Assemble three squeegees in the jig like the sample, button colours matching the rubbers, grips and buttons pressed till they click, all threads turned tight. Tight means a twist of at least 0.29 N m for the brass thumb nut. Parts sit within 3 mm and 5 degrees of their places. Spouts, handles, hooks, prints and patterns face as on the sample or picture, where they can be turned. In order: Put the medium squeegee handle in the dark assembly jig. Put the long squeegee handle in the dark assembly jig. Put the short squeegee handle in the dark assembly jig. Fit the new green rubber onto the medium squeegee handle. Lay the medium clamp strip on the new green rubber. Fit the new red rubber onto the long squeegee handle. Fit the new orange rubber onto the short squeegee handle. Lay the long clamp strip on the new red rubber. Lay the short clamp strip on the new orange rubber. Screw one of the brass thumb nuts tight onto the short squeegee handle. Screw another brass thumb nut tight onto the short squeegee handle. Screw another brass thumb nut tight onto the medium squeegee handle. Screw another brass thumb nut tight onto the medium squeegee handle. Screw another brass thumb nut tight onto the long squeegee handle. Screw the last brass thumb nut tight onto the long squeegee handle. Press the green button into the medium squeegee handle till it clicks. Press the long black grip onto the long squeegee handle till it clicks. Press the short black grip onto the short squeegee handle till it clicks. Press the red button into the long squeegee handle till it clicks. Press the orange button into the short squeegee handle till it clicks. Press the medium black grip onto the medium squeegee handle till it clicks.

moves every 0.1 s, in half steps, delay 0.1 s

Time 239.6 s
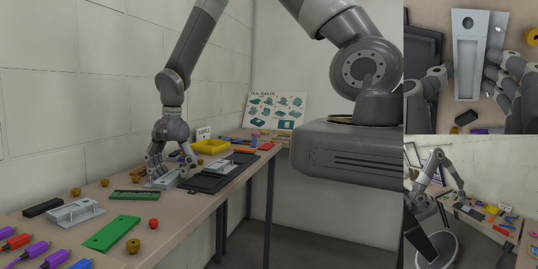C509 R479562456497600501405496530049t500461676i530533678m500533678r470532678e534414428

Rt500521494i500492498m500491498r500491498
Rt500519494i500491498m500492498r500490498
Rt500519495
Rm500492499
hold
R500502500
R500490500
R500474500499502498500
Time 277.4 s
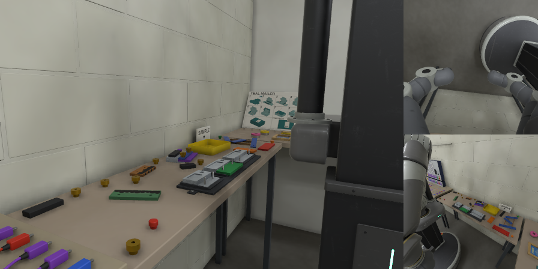C509 R686535476500600499465499406050t500463659i530624657m500536662r470624657e612404455

B559500500
B563500500
B565500500
B564500500
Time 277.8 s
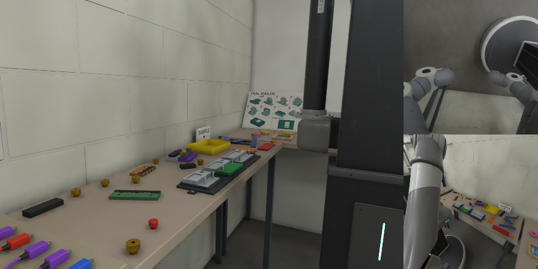C509 R698535500499600499465498406050t500463659i530624657m500536662r470624657e623404478

B562500500
B559500500
B553500500
B545500500
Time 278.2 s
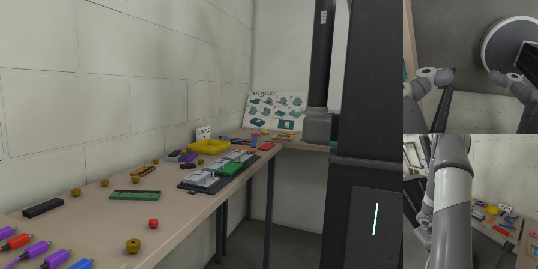C509 R710535525499600498465498406050t500463659i530624657m500536662r470624657e635404503

B535500500
B525500500
B515500500
hold
